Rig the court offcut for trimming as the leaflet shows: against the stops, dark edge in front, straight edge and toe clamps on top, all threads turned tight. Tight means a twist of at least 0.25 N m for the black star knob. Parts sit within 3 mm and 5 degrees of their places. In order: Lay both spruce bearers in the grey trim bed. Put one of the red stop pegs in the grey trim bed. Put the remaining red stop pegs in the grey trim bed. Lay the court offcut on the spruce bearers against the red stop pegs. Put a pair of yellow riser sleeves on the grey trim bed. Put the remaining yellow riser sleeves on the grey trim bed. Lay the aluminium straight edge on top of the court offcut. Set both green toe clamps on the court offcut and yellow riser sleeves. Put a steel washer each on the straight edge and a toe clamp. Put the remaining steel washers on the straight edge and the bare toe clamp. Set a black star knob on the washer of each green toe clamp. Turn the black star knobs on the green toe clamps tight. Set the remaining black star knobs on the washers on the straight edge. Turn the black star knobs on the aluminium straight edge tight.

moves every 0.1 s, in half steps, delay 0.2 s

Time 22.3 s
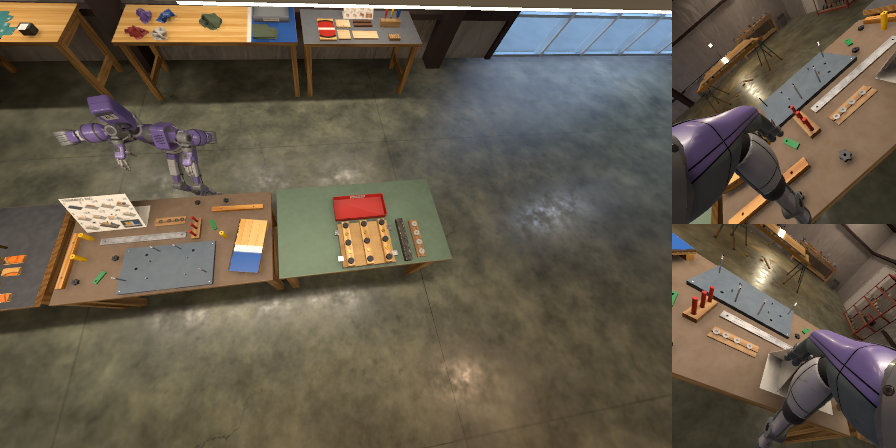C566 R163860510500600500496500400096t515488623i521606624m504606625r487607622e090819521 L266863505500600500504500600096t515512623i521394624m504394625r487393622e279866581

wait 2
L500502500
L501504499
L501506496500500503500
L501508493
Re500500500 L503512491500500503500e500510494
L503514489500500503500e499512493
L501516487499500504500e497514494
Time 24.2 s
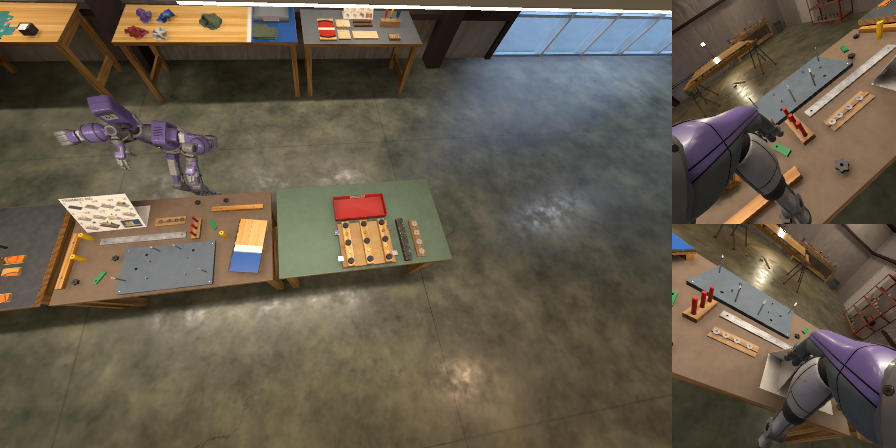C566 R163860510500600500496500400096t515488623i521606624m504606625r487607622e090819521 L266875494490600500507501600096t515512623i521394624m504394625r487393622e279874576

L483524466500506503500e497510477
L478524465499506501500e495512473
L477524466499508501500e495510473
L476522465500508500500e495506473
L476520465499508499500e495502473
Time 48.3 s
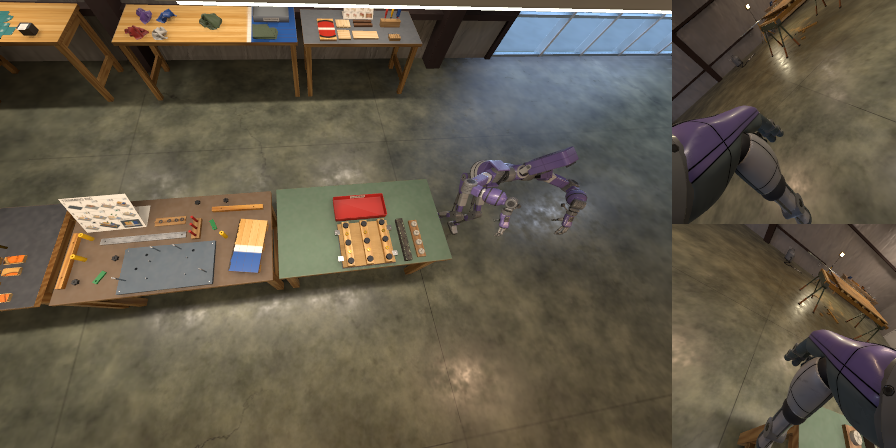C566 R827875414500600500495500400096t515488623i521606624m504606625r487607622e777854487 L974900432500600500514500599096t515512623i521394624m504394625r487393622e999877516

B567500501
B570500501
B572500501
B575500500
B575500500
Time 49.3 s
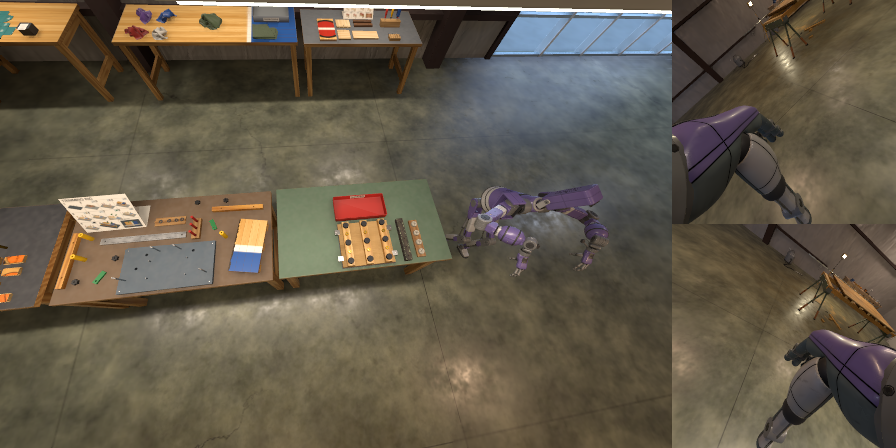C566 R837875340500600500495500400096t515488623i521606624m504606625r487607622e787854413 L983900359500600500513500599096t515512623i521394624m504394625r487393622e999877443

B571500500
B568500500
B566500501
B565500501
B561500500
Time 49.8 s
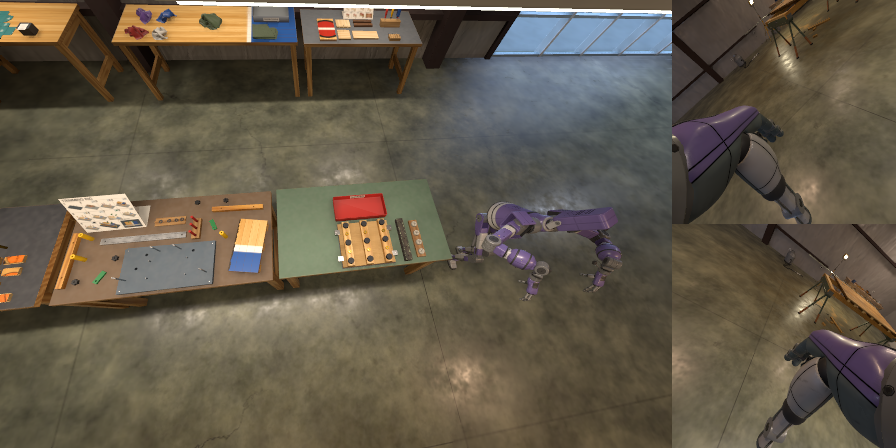C566 R842875302500600500496500400096t515488623i521606624m504606625r487607622e792854375 L988900321500600500513500599096t515512623i521394624m504394625r487393622e999877405

B556500500
B552500501
B546500501
B541500500
B537500500
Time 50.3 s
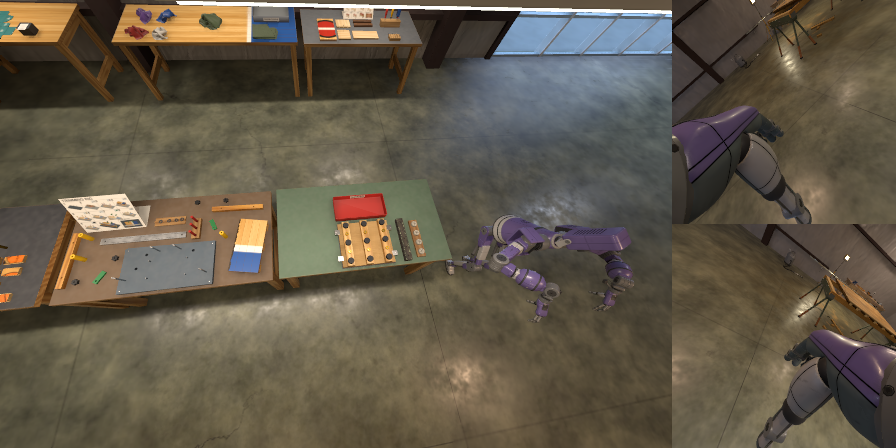C566 R846875270500600500496500400096t515488623i521606624m504606625r487607622e796854344 L993900290500600500513500599096t515512623i521394624m504394625r487393622e999877374

B530500500
B525500500
B519500500
B513500500
hold
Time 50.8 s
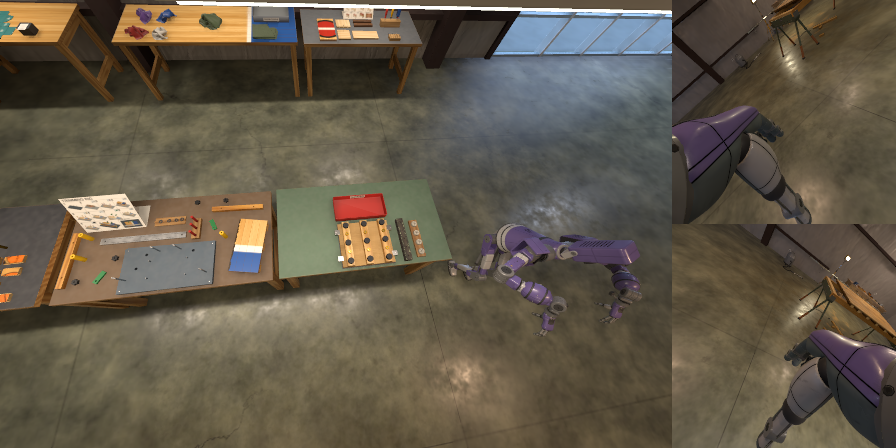C566 R849875253500600500496500400096t515488623i521606624m504606625r487607622e798854326 L995900272500600500513500599096t515512623i521394624m504394625r487393622e999877356

B503500498
B506500494
B512500487
B518500480
B524500473
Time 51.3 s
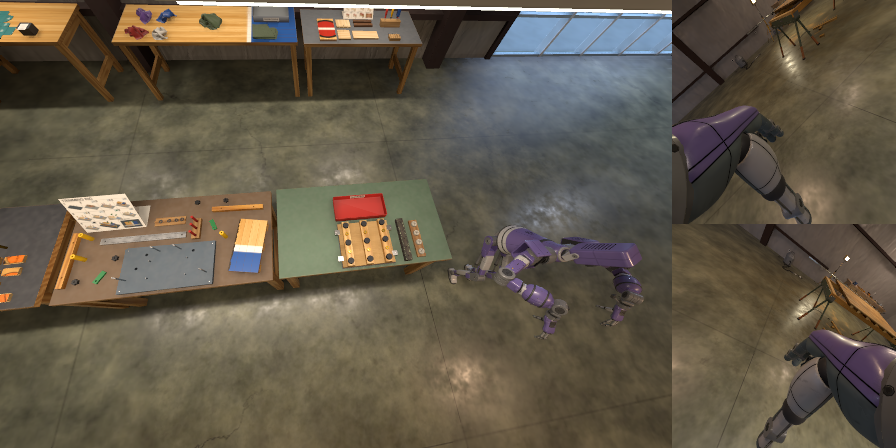C566 R848874250500600500495500400096t515488623i521606624m504606625r487607622e798854322 L995899268500600500513500599096t515512623i521394624m504394625r487393622e999877351

B530499466
B536499459
B541498453
B546498447
B550497443
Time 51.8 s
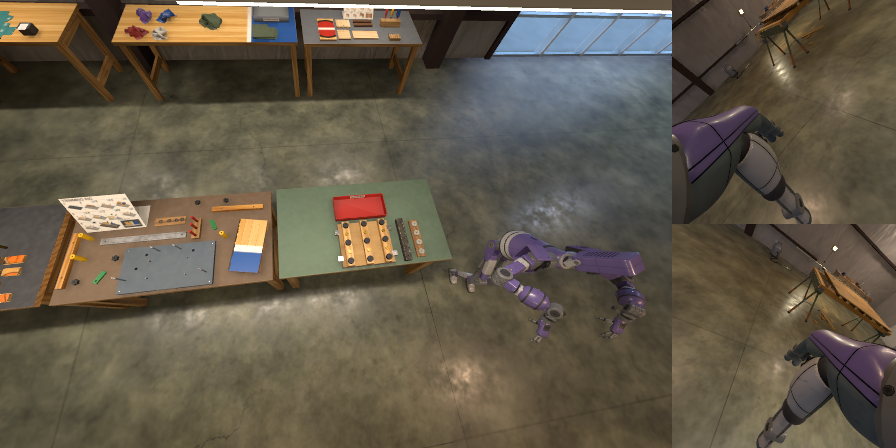C566 R835874244500600500485500401096t515488623i521606624m504606625r487607622e793854321 L983899247500600500524500597096t515512623i521394624m504394625r487393622e999877325

B555497438
B559497433
B562496429
B567495423
B570495420
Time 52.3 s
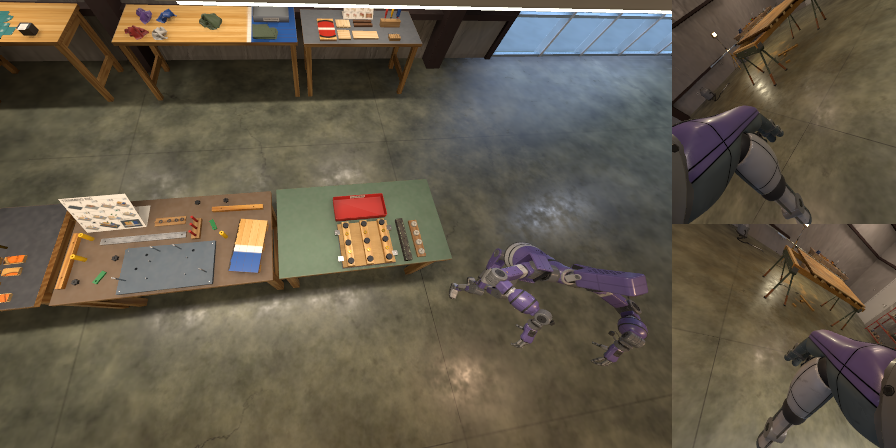C566 R808875236500600500464500407096t515488623i521606624m504606625r487607622e783854321 L953900207500600500544500590096t515512623i521394624m504394625r487393622e999877273

B571495418
B573494416
B575494413
B576494413
B575494414
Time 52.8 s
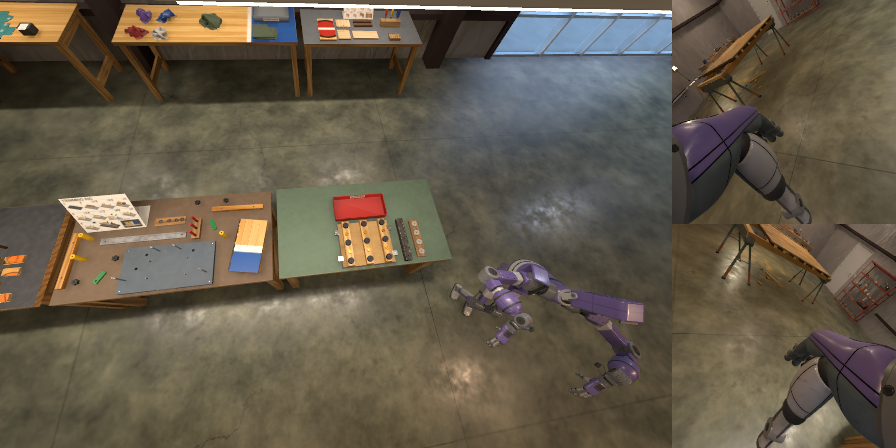C566 R769874236500600500438500421096t515488623i521606624m504606625r487607622e770854324 L900900166500600500568500573096t515512623i521394624m504394625r487393622e981877211

B575494414
B576494412
B574494416
B574494415
B573494416
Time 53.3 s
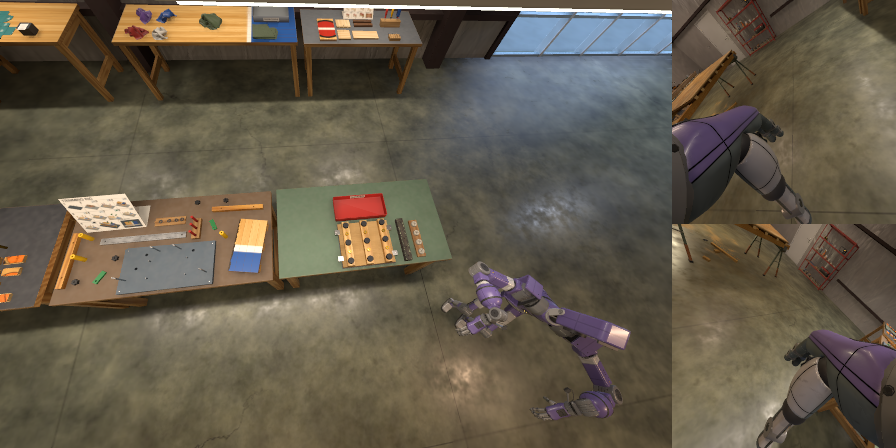C566 R728875248500600500417500444096t515488623i521606624m504606625r487607622e757854332 L830900141500600500588500548096t515512623i521394624m504394625r487393622e922877158

B569495420
B567495423
B564496427
B560496432
B556497436
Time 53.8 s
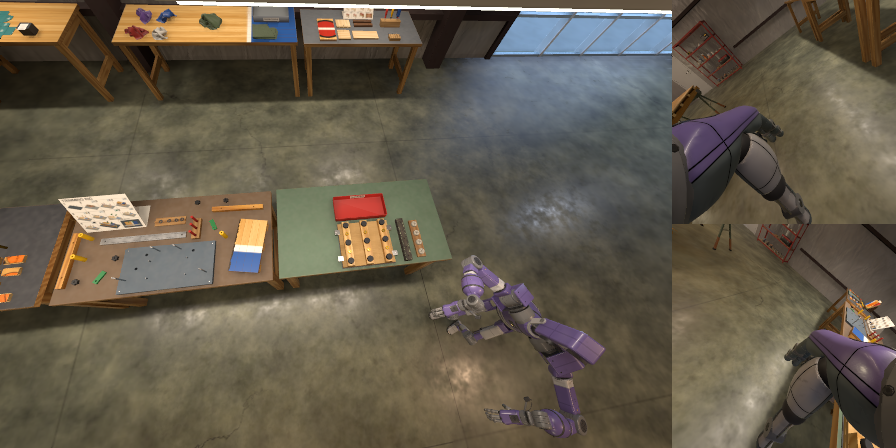C566 R695875271500600500404500472096t515488623i521606624m504606625r487607622e748854343 L761900139500600500598500520096t515512623i521394624m504394625r487393622e854877127

B551497441
B547498446
B541498452
B536499458
B531499465
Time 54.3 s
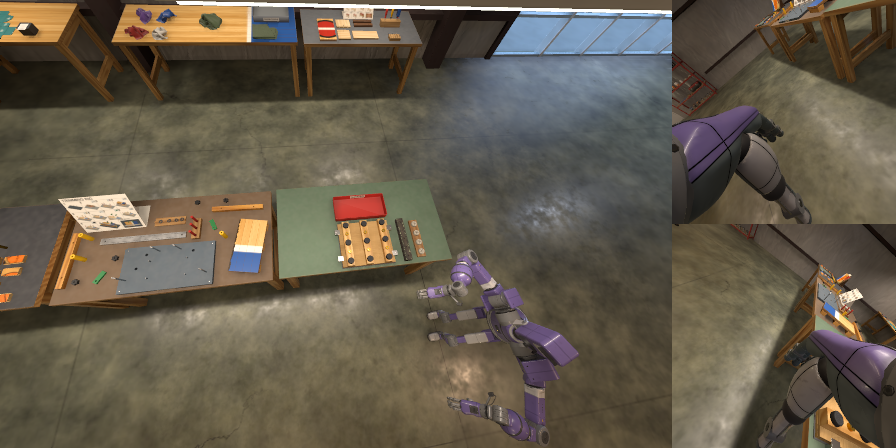C566 R675875295500600500400500494096t515488623i521606624m504606625r487607622e743854352 L710900151500600500600500497096t515512623i521394624m504394625r487393622e798877119

B525499472
B519499479
B513500484
B507500492
hold
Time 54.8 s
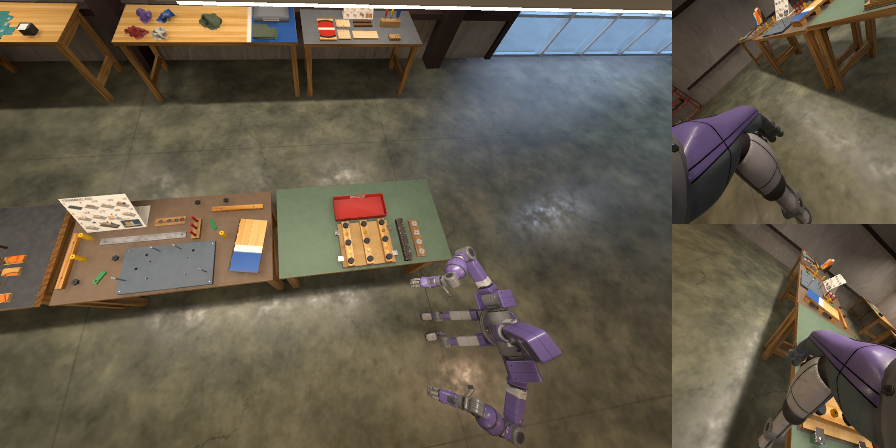C566 R667875309500600500400500506096t515488623i521606624m504606625r487607622e741854358 L684900162500600500599500485096t515512623i521394624m504394625r487393622e767877119

B503500500
B507501500
B512500500
B517500500
B521500500
